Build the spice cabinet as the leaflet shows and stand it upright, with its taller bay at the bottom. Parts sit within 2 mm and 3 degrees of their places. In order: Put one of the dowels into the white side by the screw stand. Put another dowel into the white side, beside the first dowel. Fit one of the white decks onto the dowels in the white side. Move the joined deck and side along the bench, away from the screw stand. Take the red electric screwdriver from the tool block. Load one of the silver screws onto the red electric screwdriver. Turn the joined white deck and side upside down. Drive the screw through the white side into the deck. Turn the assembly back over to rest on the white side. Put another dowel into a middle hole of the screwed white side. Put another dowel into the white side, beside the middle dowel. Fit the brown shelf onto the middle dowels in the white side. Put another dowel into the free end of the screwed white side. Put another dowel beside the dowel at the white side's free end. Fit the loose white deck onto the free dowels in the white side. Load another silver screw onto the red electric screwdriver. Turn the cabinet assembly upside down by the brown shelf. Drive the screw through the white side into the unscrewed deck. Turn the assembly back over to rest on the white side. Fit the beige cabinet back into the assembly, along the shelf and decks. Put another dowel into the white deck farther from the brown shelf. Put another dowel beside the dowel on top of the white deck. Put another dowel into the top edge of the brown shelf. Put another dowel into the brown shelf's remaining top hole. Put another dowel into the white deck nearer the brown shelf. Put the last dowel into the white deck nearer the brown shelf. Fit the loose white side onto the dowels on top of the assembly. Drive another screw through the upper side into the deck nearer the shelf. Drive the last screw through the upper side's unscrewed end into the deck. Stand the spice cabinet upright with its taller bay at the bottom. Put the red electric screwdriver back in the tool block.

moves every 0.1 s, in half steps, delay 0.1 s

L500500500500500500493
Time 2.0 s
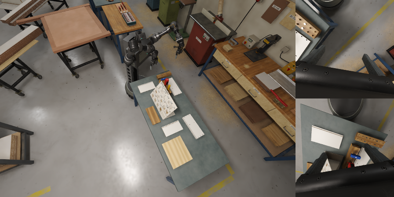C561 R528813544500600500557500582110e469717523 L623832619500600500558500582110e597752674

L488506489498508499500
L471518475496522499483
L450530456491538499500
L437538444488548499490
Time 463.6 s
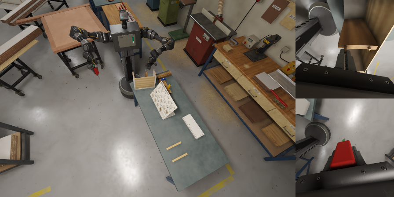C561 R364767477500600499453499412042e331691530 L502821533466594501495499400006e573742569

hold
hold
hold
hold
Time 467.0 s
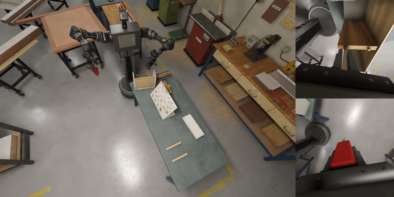C561 R364767477500600499453499412042e331691530 L503821533467594501495500400014e573742569

hold
hold
L500500500500500500486
hold
hold
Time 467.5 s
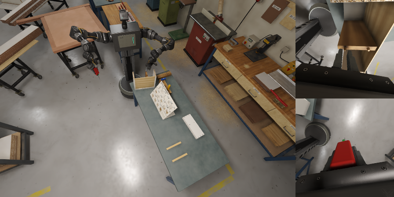C561 R364767477500600499453499412042e331691530 L503821532466594502495500400014e573742569

hold
hold
hold
hold
hold
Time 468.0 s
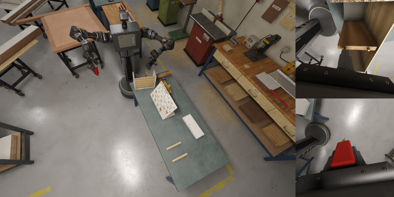C561 R364767477500600499453499412042e331691530 L503821533467594502495500400000e573742569

L502502501
L502508501
L502512501
L499512502
L499512502
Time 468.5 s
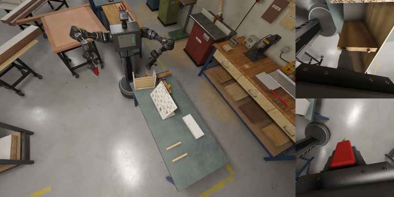C561 R364767477500600499453499412042e331691530 L504822532466594501495500400000e573743569

L499516502
L499522502
L499526502
L499530502
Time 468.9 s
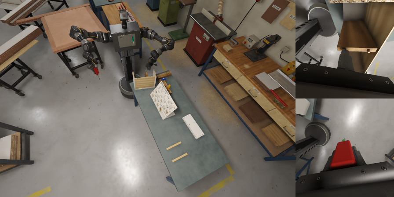C561 R364767477500600499453499412042e331691530 L504823532466594501495499400000e574744569

L499530502
L499534502
L499538502
L501502496500500500500
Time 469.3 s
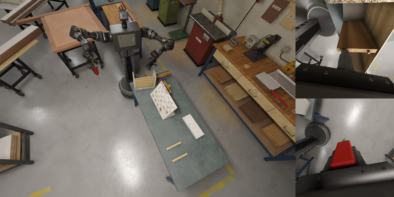C561 R363767478500600499453499412042e331691530 L504823532466594500495498400000e574745569

hold
L499502496
hold
R499496504
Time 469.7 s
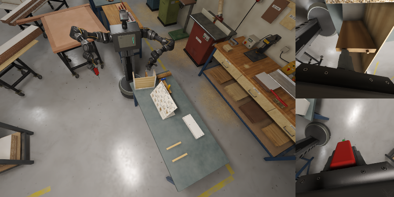C561 R364767477500600499453499412042e331691530 L504823532466594500495499400000e574744569

hold
L501498502
L509476505502500501500
L526454513501498502500
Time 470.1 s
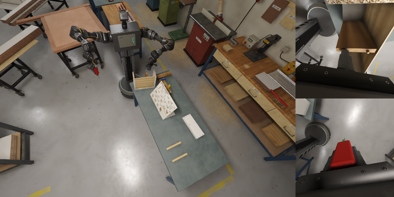C561 R364767477500600499453499412042e331691530 L504822532466594501495499400000e574744570

L557440528503498505500
L588448544504496507500
L608464552506494508500e556484602
L616486554506494508510e551494605
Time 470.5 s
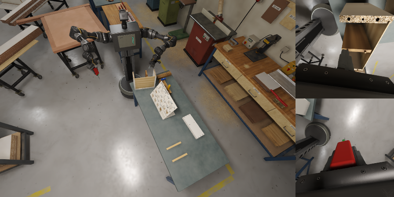C561 R364767477500600499453499412042e331691530 L522811540462592502498502400000e584739585

L619510552504496507507e543504603
L617530552503496505508
L611544550501494502500
L609554550500494500511
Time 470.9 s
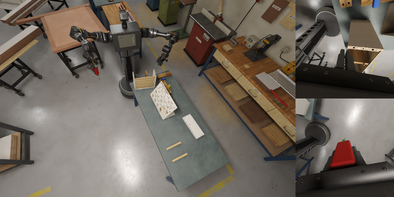C561 R364767477500600499453499412042e331691530 L542816549458591502501503400010e591741605

L607562549500496500500
L606568547499496498503
L600576545
L594580542499498496500
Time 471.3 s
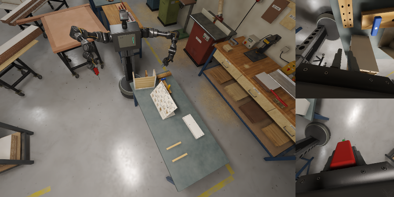C561 R364767477500600499453499412042e331691530 L563829558458591501504503400018e593747616

L591586539498498493500
L585594537e500520508
L579602536498500493500
L574604532498500493500
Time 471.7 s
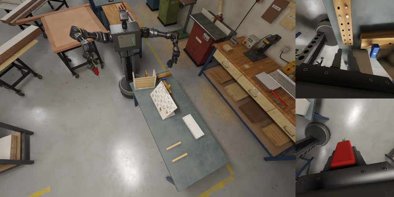C561 R364767477500600499453499412042e331691530 L580848566461592499505501400018e594752618

L566602530500500492500
L558592524500500494500
L545574518500500494500
L530550512
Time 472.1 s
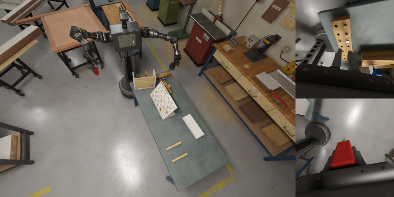C561 R364767477500600499453499412042e331691530 L592866571465594500504501400018e592760613

L514526508499500498500
hold
hold
hold
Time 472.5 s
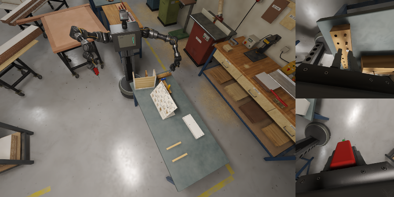C561 R364767477500600499453499412042e331691530 L594869572465594499504501400018e592762613

L499500498
L499512496
L499526496
L499532498
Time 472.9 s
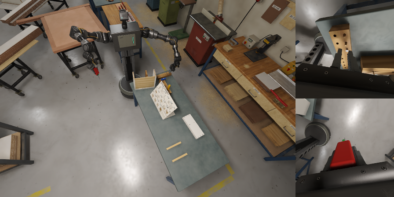C561 R364767477500600499453499412042e331691530 L594872571465594499504501400018e591763611

L501530498
L500526500
L500522500
L500514500
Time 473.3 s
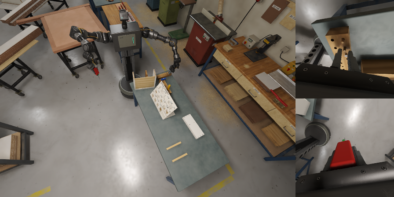C561 R364767477500600499453499412042e331691530 L594877571465594499504501400018e590767609

hold
hold
L499498502500500500482
hold
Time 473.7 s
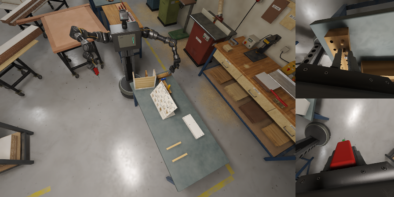C561 R364767477500600499453499412042e331691530 L594878571465594499504501400008e590767608

hold
L500500500
hold
hold
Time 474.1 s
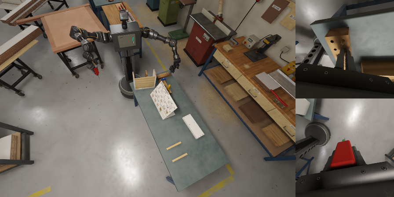C561 R364767477500600499453499412042e331691530 L594878571465594499504501400006e590767609

hold
L500474500
L498448499
L490426491500498500500
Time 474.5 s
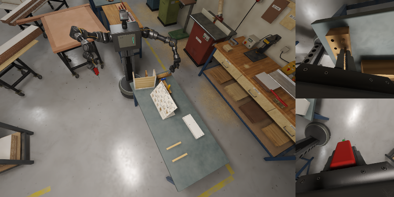C561 R364767477500600499453499412042e331691530 L594873571466594499505501400006e591764611

L477422479501496502500
L462410463501492504500
L450398454503490505500e506454510
L444392446503488505500e503452503
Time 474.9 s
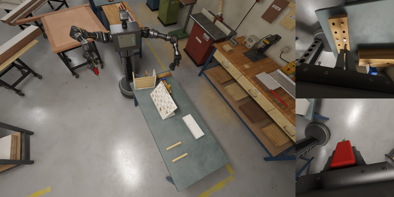C561 R364767477500600499453499412042e331691530 L587856565464593498509501400006e593756615

L438392444503486505500e503458497
L434398443503486505500e501462488
L431402440503486505500e499468479
L428408435503486505500
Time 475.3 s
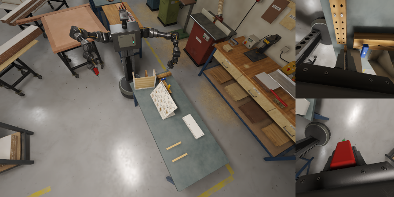C561 R364767477500600499453499412042e331691530 L575835553462593496519503402006e593748613

L426412435503486503500
L422414434504486501500
L418418435502486501500
L414422434501486498500
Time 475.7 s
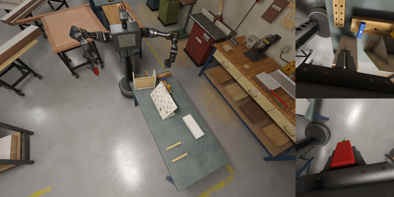C561 R364767477500600499453499412042e331691530 L559818540462592494529506404006e591742605

L410430433499484498500e475456438
L405450429497482495500e472456433
L407476430496480493500e469470430
L422506442493482494500
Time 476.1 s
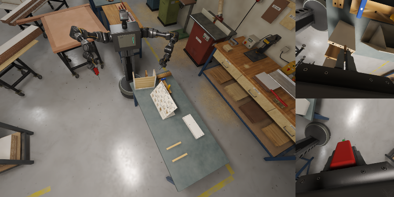C561 R364767477500600499453499412042e331691530 L539807524468594488541502409006e586735591

L445530458495486497500
L472542480
L491544494498498499500
L502528501
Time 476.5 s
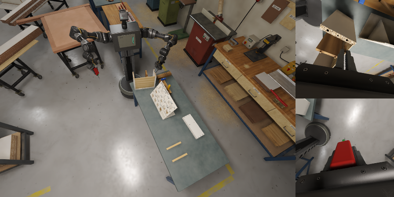C561 R364767477500600499453499412042e331691530 L533814520469594485545500411006e583739585

hold
hold
L499500502
hold
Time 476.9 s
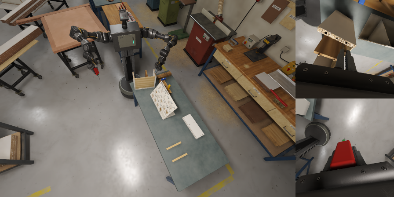C561 R364767477500600499453499412042e331691530 L534816520470594484545500411006e583740585

L502502501
L502506499
L502510499
L501512498
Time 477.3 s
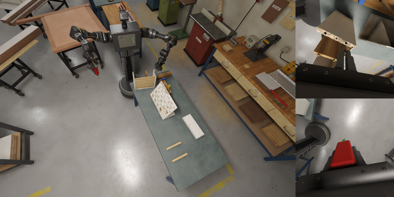C561 R364767477500600499453499412042e331691530 L534817520470594484545500411006e583740584

L500512500
L500512500
L499512502
L499512502
